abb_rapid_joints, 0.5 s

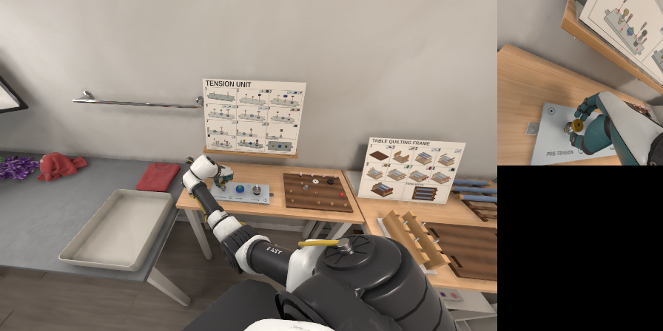R joints 35 -5 67 -38 -86 66, 579 -282 871, 0 1 -100, 41 -91 -1, 29, tips 14 24 124, 24 68 125, 6 69 125, -10 39 61, -22 40 55. Torso joints 375. Base. Head -37 41. Camera 70 -53 1483, 59 -45 -67, -60 -80 1
MoveAbsJ [34.9,-4.8,66.7,-37.9,-85.7,66.1], vmax, fine, tool0;
g_MoveTo 29.3;
Set_thumb [14.5,24.3,124.3];
Set_index [23.6,68.1,125.1];
Set_middle [5.9,69.0,125.4];
Set_ring [-9.6,39.4,61.3];
Set_little [-22.0,40.0,55.1];
Set_torso [374.6];
Set_base [0.0,0.0,0.0];
Set_head [-36.8,41.2];

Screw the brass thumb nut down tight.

MoveAbsJ [26.2,5.3,86.1,-1.0,-74.4,9.8], vmax, fine, tool0;
g_MoveTo 29.4;
Set_thumb [14.7,24.5,124.2];
Set_index [23.6,68.2,125.1];
Set_middle [5.9,68.7,125.4];
Set_ring [-9.6,40.4,65.2];
Set_little [-22.0,40.0,58.4];
Set_base [0.1,0.0,0.0];
